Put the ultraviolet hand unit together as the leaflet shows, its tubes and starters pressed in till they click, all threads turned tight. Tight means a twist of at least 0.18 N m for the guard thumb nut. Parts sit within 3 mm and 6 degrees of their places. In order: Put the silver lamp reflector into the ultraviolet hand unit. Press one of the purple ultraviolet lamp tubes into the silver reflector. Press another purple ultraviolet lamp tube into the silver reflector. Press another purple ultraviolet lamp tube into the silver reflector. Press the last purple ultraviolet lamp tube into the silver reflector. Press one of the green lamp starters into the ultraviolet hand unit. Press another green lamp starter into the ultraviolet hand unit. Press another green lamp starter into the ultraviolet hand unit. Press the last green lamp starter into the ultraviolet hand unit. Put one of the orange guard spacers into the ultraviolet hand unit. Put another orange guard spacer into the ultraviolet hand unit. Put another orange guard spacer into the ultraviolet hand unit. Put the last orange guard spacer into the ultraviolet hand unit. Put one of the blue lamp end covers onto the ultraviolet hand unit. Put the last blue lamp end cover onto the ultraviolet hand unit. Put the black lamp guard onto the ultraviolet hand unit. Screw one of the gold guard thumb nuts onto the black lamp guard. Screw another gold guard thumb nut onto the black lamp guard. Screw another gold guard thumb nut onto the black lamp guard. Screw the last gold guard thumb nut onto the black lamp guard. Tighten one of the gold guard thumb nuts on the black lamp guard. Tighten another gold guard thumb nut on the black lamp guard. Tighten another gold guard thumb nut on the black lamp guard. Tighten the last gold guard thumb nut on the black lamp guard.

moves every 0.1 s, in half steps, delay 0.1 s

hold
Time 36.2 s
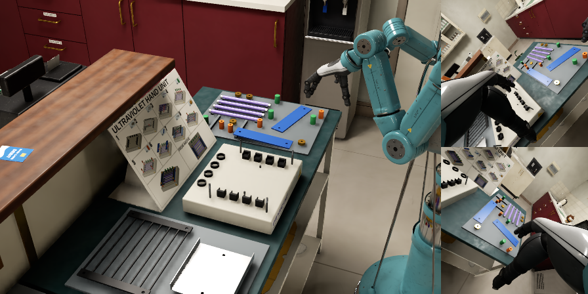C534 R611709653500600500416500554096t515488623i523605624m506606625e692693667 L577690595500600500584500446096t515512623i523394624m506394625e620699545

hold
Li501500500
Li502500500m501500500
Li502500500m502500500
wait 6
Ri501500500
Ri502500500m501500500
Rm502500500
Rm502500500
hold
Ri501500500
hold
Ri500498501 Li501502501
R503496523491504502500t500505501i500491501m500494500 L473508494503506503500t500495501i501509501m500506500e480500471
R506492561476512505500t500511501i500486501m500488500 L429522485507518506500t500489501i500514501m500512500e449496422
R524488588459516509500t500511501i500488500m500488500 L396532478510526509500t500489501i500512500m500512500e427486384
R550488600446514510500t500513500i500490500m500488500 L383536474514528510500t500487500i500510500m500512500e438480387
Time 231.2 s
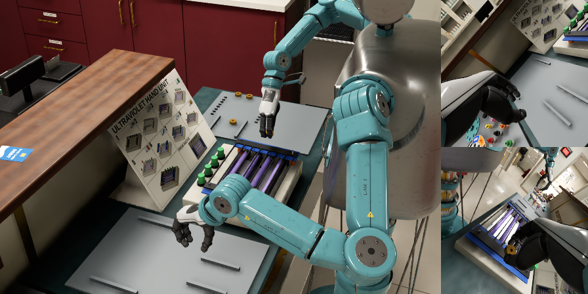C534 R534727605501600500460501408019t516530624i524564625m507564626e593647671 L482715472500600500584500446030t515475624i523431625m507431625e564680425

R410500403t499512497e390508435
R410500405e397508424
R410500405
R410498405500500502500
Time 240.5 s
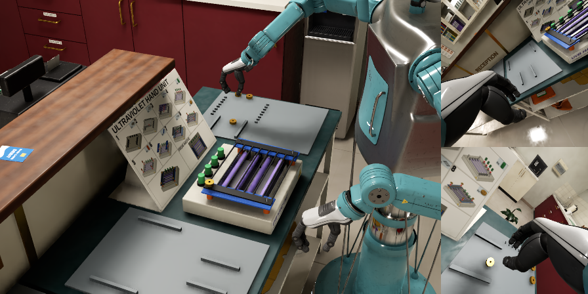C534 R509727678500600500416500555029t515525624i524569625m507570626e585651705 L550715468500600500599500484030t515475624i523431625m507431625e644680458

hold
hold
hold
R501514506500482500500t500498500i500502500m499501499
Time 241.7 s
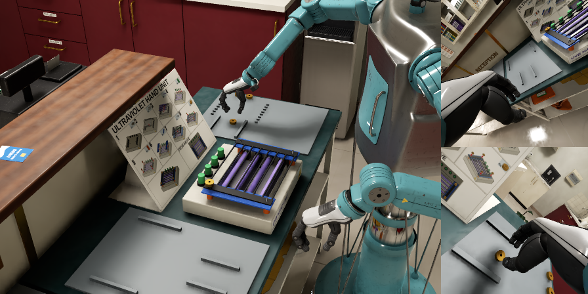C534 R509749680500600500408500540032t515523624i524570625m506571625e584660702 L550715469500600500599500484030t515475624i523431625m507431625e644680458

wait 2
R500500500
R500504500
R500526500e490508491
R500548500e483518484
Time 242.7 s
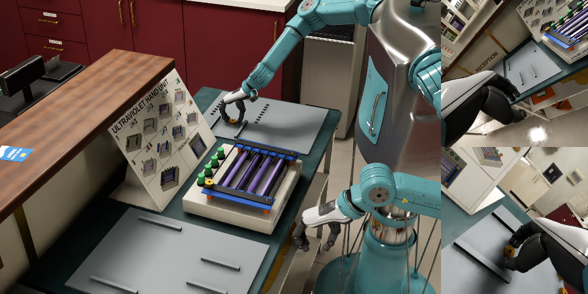C534 R509759680500600500408500540031t515524624i524570625m506570625e581664699 L550715469500600500599500484030t515475624i523431625m507431625e644680458

Rt500504500i500497500m500496500
Rt500504500i500497500m500496500
Ri500497500m500496500
Rt500499500i500497500m500501500
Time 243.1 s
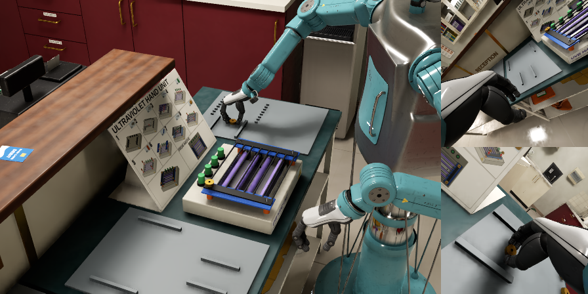C534 R509760680500600500408500540022t515529624i524566625m506565625e581665698 L550715469500600500599500484030t515475624i523431625m507431625e644680458

Rt500502499i500501500m500499499
Rt501509498i500498500m500497499
Rt502514496i499496499m500494498
R500496502t501510498m500495499
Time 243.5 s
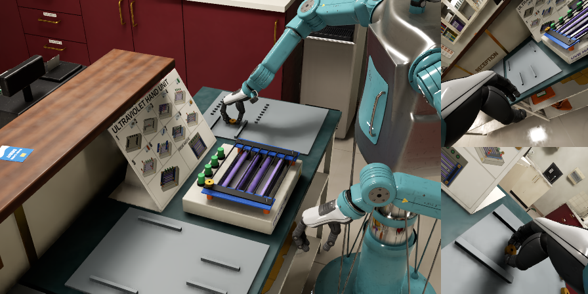C534 R509760680500600500408500540020t515530624i524566625m506565625e581665698 L550715469500600500599500484030t515475624i523431625m507431625e644680458

R500482502i499495499
R500460500m500495498
R500430500
R500404498
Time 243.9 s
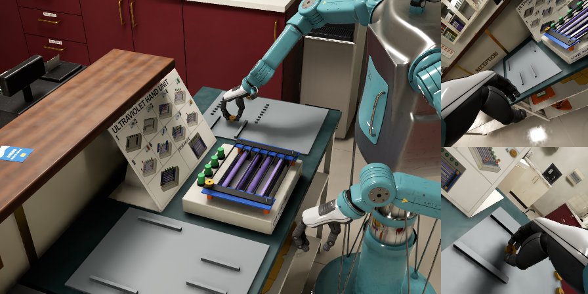C534 R509754680500600500408500540019t515531624i523566625m506564625e582663700 L550715469500600500599500484030t515475624i523431625m507431625e644680458

R501388486500496500500e522444528
R503388468499490498500t500511497i500495498m500495498
R509414434499478498500t500513496i499494498m500494498
R513446400500468500500t501514496i499493498m500493498
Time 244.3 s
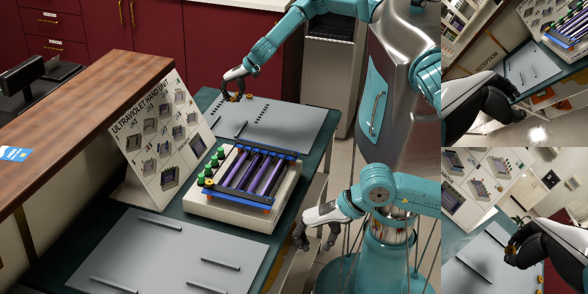C534 R510732676500600500406500535019t515531624i524565625m506564625e586652705 L550715469500600500599500484030t515475624i523431625m507431625e644680458

R516474379500462500500
R516490372500460500500e459502474
R518500371500458500500e453504466
R516500370500458500500e450506461
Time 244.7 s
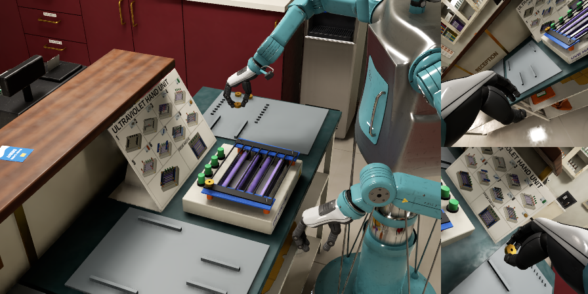C534 R513727651500600500400500508018t515531624i524565625m506564625e582651703 L550715469500600500599500484030t515475624i523431625m507431625e644680458

R518502371499458498500e447510455
R518502371498458500500e446510450
R516500372500460500500e445512444
R516498372500460500500e445508438
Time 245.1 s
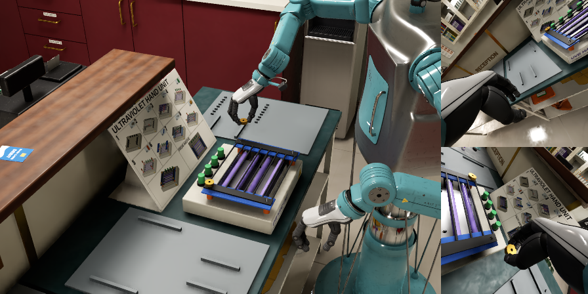C534 R517727624500600500402500478018t515531624i524565625m506564625e571653694 L550715469500600500599500484030t515475624i523431625m507431625e644680458

R516498372498460500500e447506430
R518500373498458500500e449504422
R518500371500458500500e452504417
R518500371500458500500e455502411
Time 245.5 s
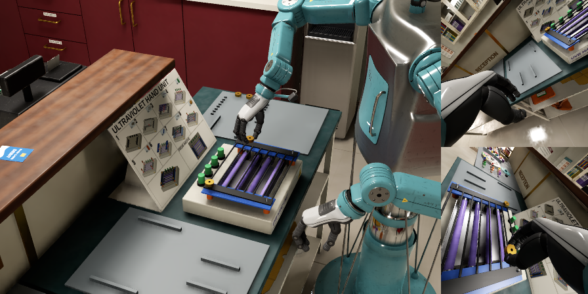C534 R521727597500600500413500450018t515531624i524565625m506564625e560654679 L550715469500600500599500484030t515475624i523431625m507431625e644680458

R516498370498460500500e461500406
R516498372498460500500e468498402
R518498373500458502500e475496397
R518500373500458502500e482494393
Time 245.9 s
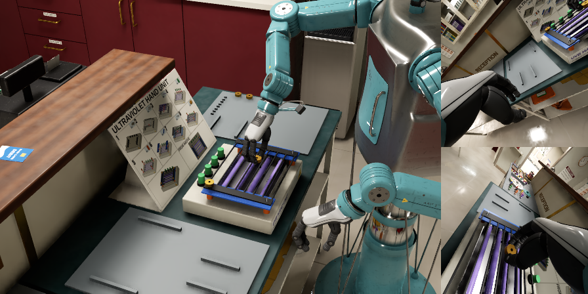C534 R525727570501600500432501427018t515531624i524565625m506564625e551654659 L550715469500600500599500484030t515475624i523431625m507431625e644680458

R518500373498460500500e489494389
R516502380498462500500
R511514410498470501500e507520419
R507526444500482502500e512538451
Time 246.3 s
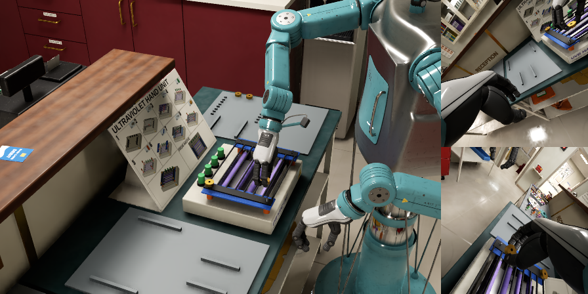C534 R528728544500600500455500411018t515531624i524565625m506564625e549653636 L550715469500600500599500484030t515475624i523431625m507431625e644680458

R504520476
R501508494500498500500
hold
R500500500498500500500
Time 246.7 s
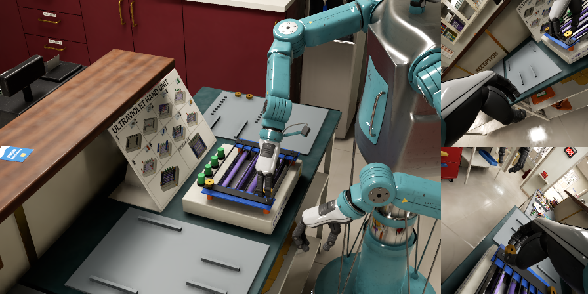C534 R529731539500600500460500408018t515531624i524565625m506564625e551658629 L550715469500600500599500484030t515475624i523431625m507431625e644680458

hold
Rt501512496i499494498
hold
hold
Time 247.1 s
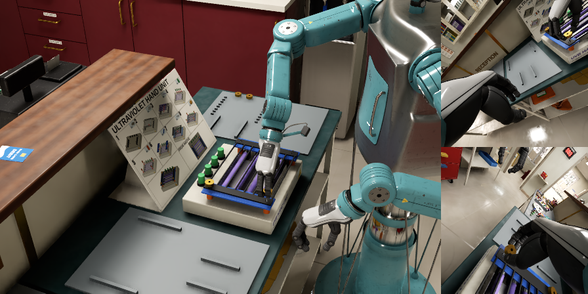C534 R529731539500600500460500408018t515531624i524565625m506564625e551659629 L550715469500600500599500484030t515475624i523431625m507431625e644680458

R500512502502500500500
R501522504e506522499
R501524502e508530502
R500518502e508526502
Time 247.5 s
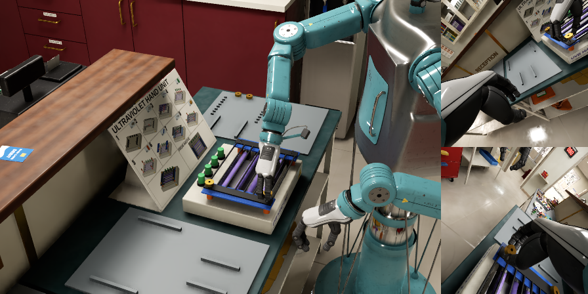C534 R529734540500600500460500408018t515531624i523565625m506564625e551661629 L550715469500600500599500484030t515475624i523431625m507431625e644680458

R500512502e504516501
hold
hold
hold
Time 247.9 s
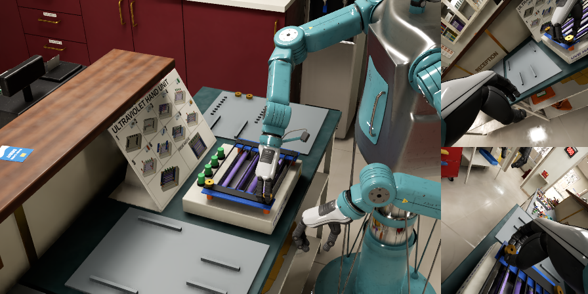C534 R529736540500600500460500408018t515531624i524565625m506564625e552664629 L550715469500600500599500484030t515475624i523431625m507431625e644680458

hold
R500502500
R500504500500502500500e506514501
R502504500500514500500e509526504
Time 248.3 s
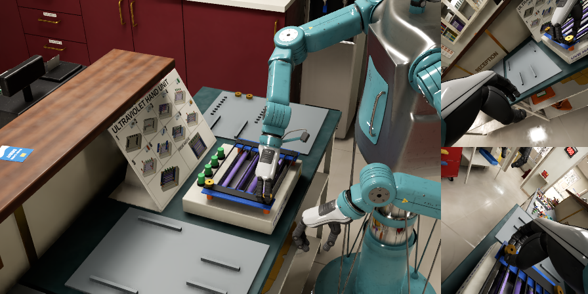C534 R529736540500600500460500408018t515531624i524565625m506564625e552664629 L550715469500600500599500484030t515475624i523431625m507431625e644680458

R502502500500528500500e513536505
R502502500502540500500e518548500
R502502500500550500500e524554493
R502502500500560500500
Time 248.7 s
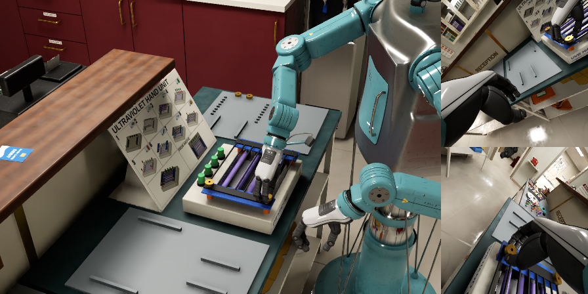C534 R529736540500600501441501419018t515531624i523565625m506564625e555671630 L550715469500600500599500484030t515475624i523431625m507431625e644680458

R502500500500564500500
R502500500500562500500
R502502500500556500500
R502502500502546500500
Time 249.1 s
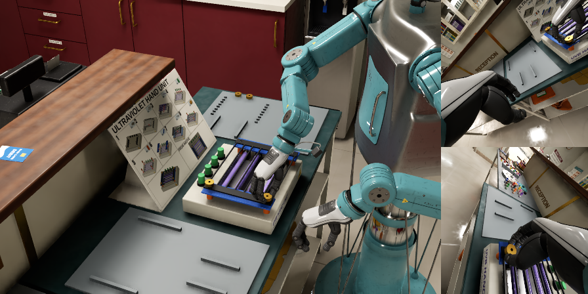C534 R529736540500600500413500451018t515531624i524565625m506564625e560679625 L550715469500600500599500484030t515475624i523431625m507431625e644680458

R502500500502536500500t501510498i500495499m500494498
R502500500500522500500t500503499i500498499m500498499
R502500500500512500500t500499500i500501500m500501500
Rt500499500m500501500
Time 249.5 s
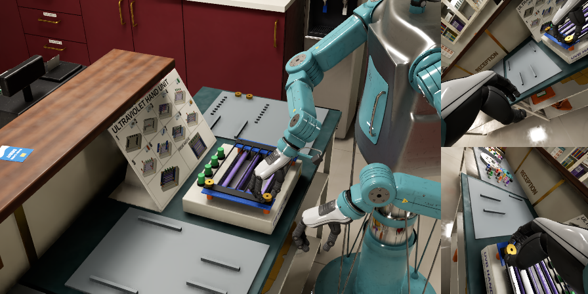C534 R529736540500600500404500472020t515530624i524566625m507565625e562681620 L550715469500600500599500484030t515475624i523431625m507431625e644680458

R500496502500504500500
R500470510500504500500i499500500
R500444527500506500500t500496500i499504500m500503500
R500452570500516500500t500495500i500504500m500504500e478490557
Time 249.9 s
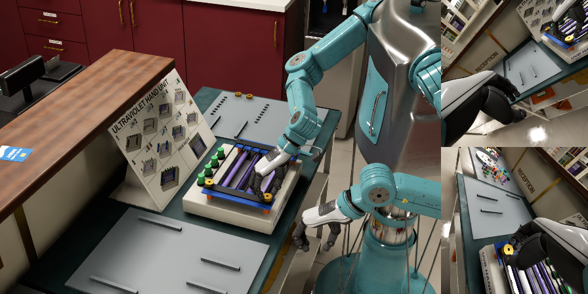C534 R529732541500600500403500475022t515529624i524567625m507566625e562680620 L550715469500600500599500484030t515475624i523431625m507431625e644680458

R499478609500526500500t500495500i500503500m500505500e484504587
R497494633500532500500t500497500e494512603
R498500637502532500500t501498500e504512606
R500502638502532499500e510508605
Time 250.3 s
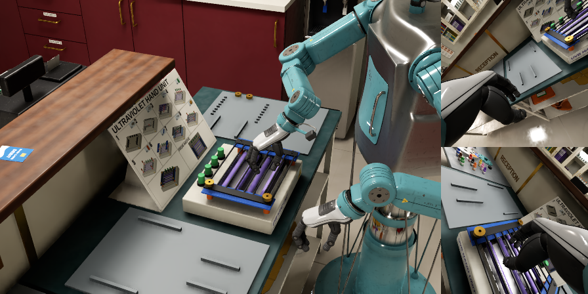C534 R529727564500600500400500493031t515524624i523571625m507571625e559680636 L550715469500600500599500484030t515475624i523431625m507431625e644680458

R500502638500532498500e516506605
R498502637500534498500e525502604
R498502639502534500500e531498602
R500502638502532500500e536492599
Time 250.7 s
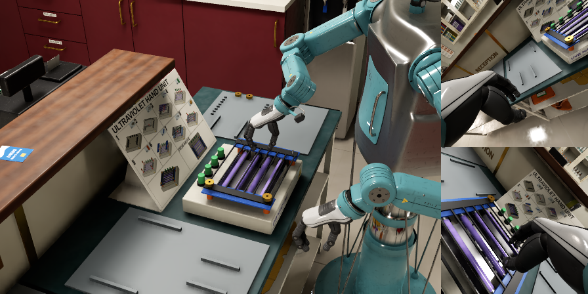C534 R529727592500600500401500517032t515524624i523571625m507571625e562682658 L550715469500600500599500484030t515475624i523431625m507431625e644680458

R501500636502532500500e541486598
R499500635500532498500e546482593
R499500635500532498500e551476590
R499500635500532498500e556472585
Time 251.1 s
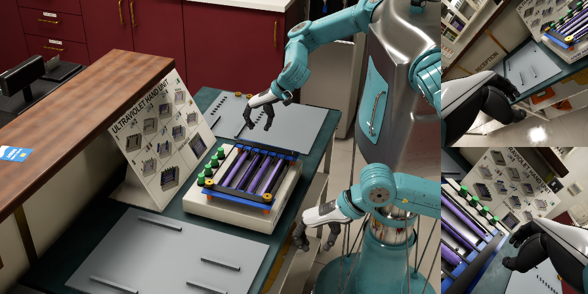C534 R528727621500600500408500539032t515524624i523571625m507571625e571679679 L550715469500600500599500484030t515475624i523431625m507431625e644680458

R499500635502532500500e558468577
R499500635502532500500e559462572
R499502635500532500500e561460564
R499500635500532500500e560458557
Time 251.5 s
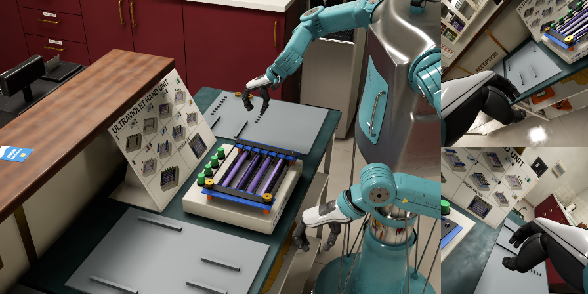C534 R528727649500600500419500559032t515524624i523571625m507571625e583672696 L550715469500600500599500484030t515475624i523431625m507431625e644680458

R499500635502532500500e556458548
R499500635502532500500e552458541
R499500635500532500500
R499500635500532500500
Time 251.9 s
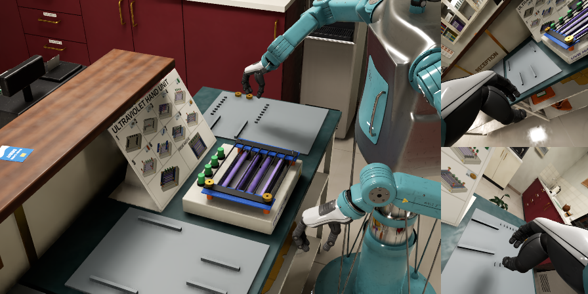C534 R528728677500600500435500576032t515524624i523571625m507571625e595663707 L550715469500600500599500484030t515475624i523431625m507431625e644680458

R499498635500532500500
R501500636502532500500
R499502633502532500500
R498512629500530500500
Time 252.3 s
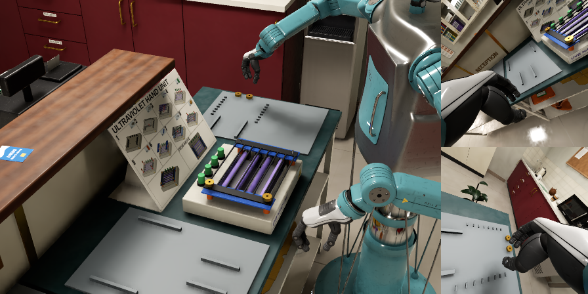C534 R527728706500600500454500589032t515524624i523571625m507571625e603657711 L550715469500600500599500484030t515475624i523431625m507431625e644680458

R499528619500528500500
R500556586502520500500
R501580549502512500500
R500586518e476534482
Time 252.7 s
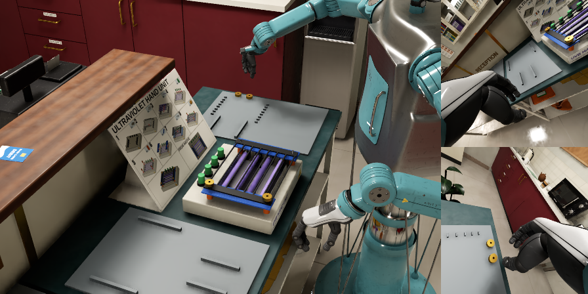C534 R527736727500600500471501596032t515524624i523571625m507571625e603658711 L550715469500600500599500484030t515475624i523431625m507431625e644680458

R499578504
R499546498
hold
hold
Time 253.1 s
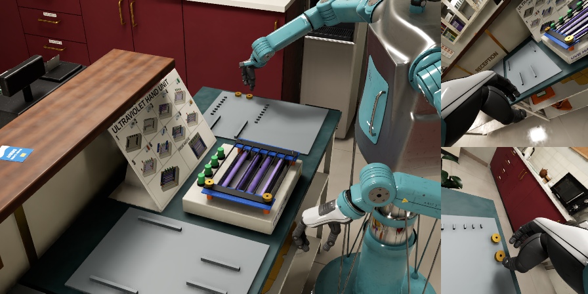C534 R527749729500600500472500596032t515524624i523571625m507571625e598665708 L550715469500600500599500484030t515475624i523431625m507431625e644680458

R500500500
hold
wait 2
R499526498
R499550498
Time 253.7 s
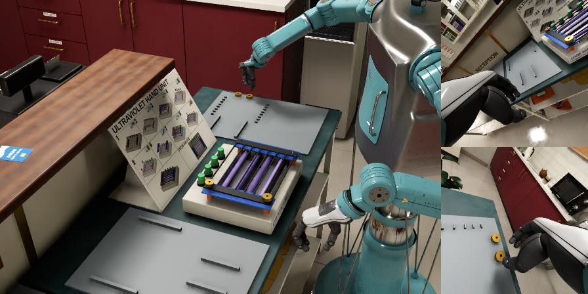C534 R527749729500600500472500596032t515524624i523571625m507571625e598665708 L550715469500600500599500484030t515475624i523431625m507431625e644680458

R500556500
R500544500500500502500t500502500i500499500m500497500
R500526500t500504500i500497500m500495500
R500510500m500495500
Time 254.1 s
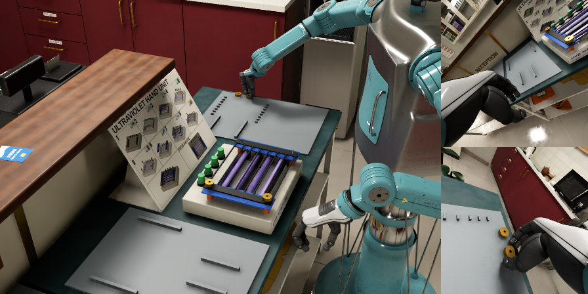C534 R527759729500600500472500596030t515524624i523570625m507570625e596671704 L550715469500600500599500484030t515475624i523431625m507431625e644680458

Rt500503500i500497500m500495500
Rt500503500i500497500m500496500
Ri500497500
Rt499498501i500497501m500500499
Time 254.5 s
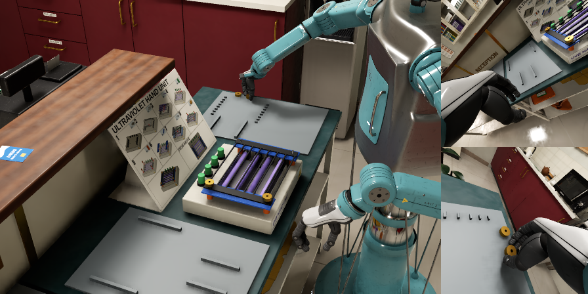C534 R527760729500600500472500596023t516528624i523566625m507565626e596671704 L550715469500600500599500484030t515475624i523431625m507431625e644680458

Rt499500500i500501500m500499499
Rt500506499i500499500m500496499
Rt501513496i500496498m500493498
R500496500t501516495i499494498m499492497
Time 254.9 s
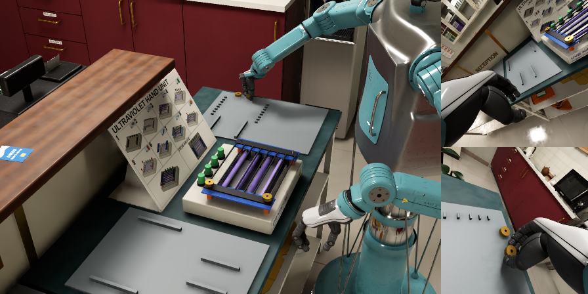C534 R527760729500600500472500596021t515528624i523565625m507564625e596671704 L550715469500600500599500484030t515475624i523431625m507431625e644680458

R500480500t501514496m499491497
R500460500i499495499m499490497
R500430500t500508498i500497499m500492497
R500404498500498500500
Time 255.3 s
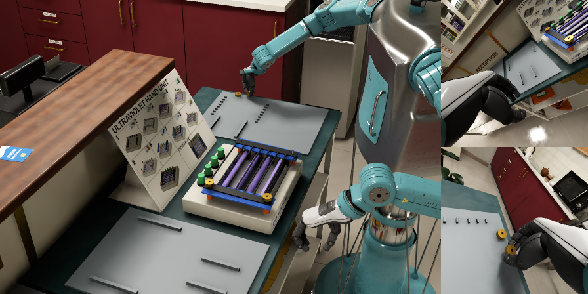C534 R527754729500600500472500596019t516530624i523564625m506563626e597669705 L550715469500600500599500484030t515475624i523431625m507431625e644680458

R499388487500492500500t499510498
R497390470500480500500t500512497i500497499m500492497
R492416437500456498500t500514496i499496499
R488446403500434498500m500491496
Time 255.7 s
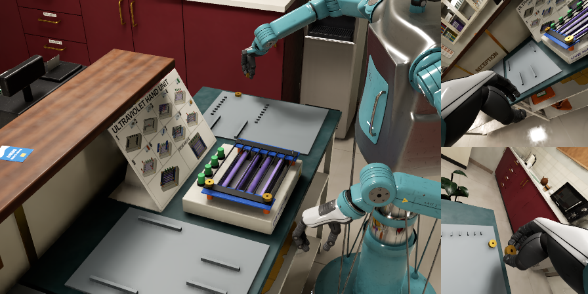C534 R526732724499600500462499592019t516529624i524563624m506563625e603658711 L550715469500600500599500484030t515475624i523431625m507431625e644680458

R485474381498420500500t500514496
R485492373498412500500
R484502369500410500500
R484502369500410500500
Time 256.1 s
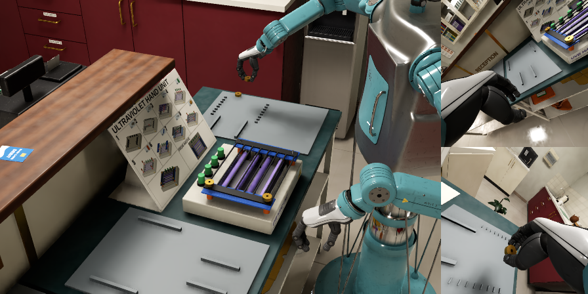C534 R524727700500600501417500556019t516529624i523563624m507563625e608653713 L550715469500600500599500484030t515475624i523431625m507431625e644680458

R482502366498410500500e481506495
R482502366498410500500
R482500368498410500500
R484500369498410500500
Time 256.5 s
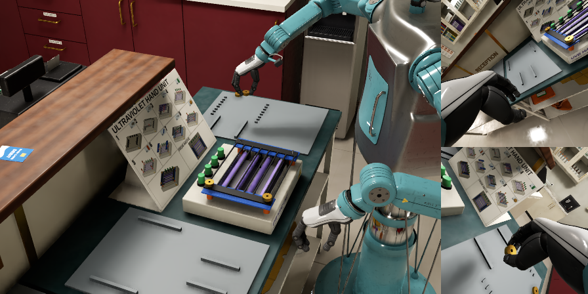C534 R520727672500600501400500494019t516529624i523563624m507563625e604655712 L550715469500600500599500484030t515475624i523431625m507431625e644680458

R481500370498412500500
R482502368500412500500
R482500368500410500500
R483500371500410500500
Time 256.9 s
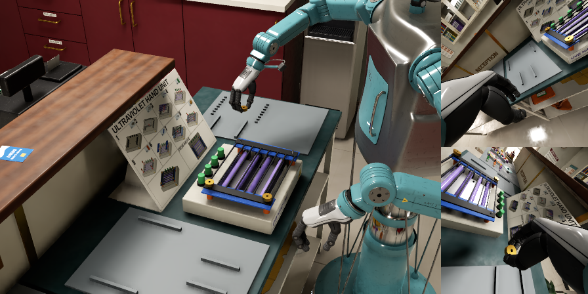C534 R517727645500600500423500436019t516529624i523563624m507563625e591661706 L550715469500600500599500484030t515475624i523431625m507431625e644680458

R483500371500410502500
R486502377500416502500e412522413
R491514409500438500500t499514496i500496499m499490496e434518425
R494526447500462500500
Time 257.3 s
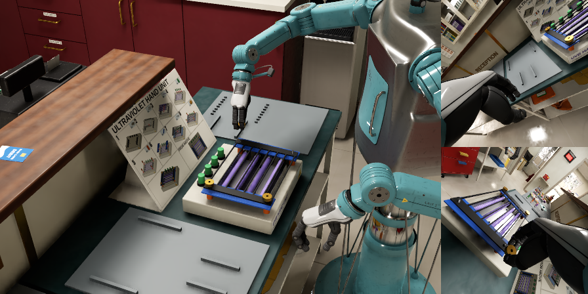C534 R514728619500600500474500403019t516529624i523563624m507563625e573667690 L550715469500600500599500484030t515475624i523431625m507431625e644680458

R499522479500482500500
R499508494
R500500500500500502500
hold
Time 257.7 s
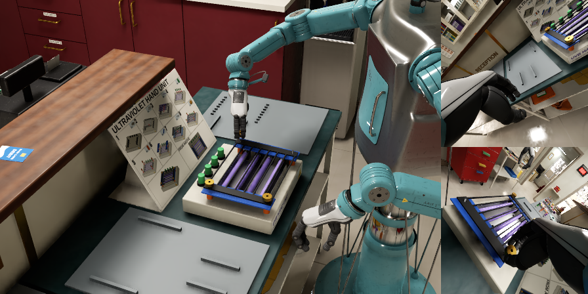C534 R514731614500600500486500401018t515530624i524563624m506563625e567669683 L550715469500600500599500484030t515475624i523431625m507431625e644680458

hold
hold
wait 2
R500512500
R500522500500500498500
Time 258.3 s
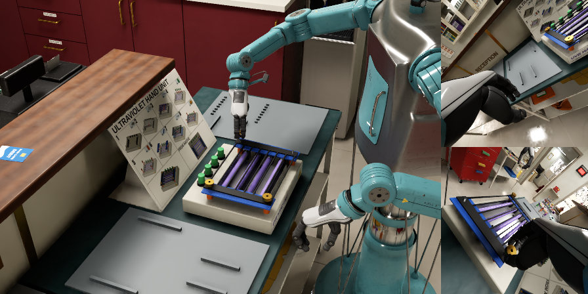C534 R514731614499600500485500401018t515530624i524563624m506563625e568669683 L550715469500600500599500484030t515475624i523431625m507431625e644680458

R500524498
R500518498
R500510500
hold
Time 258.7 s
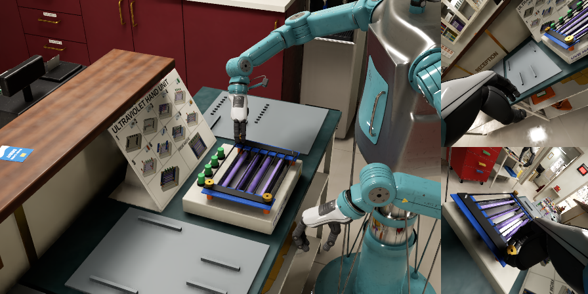C534 R514735614500600500486500401018t515530624i524563624m506563625e568671682 L550715469500600500599500484030t515475624i523431625m507431625e644680458

hold
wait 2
R500502500
R500504500500504500500
R500504500500514500500
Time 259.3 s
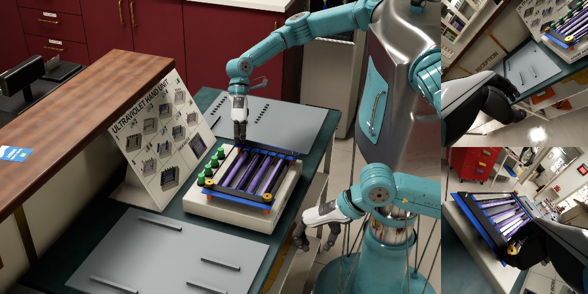C534 R514736614500600500485500401018t515530624i524563624m506563625e568671682 L550715469500600500599500484030t515475624i523431625m507431625e644680458

R500504500500528500500
R500504500500540500500
R500504502500550500500
R502504500500560500500
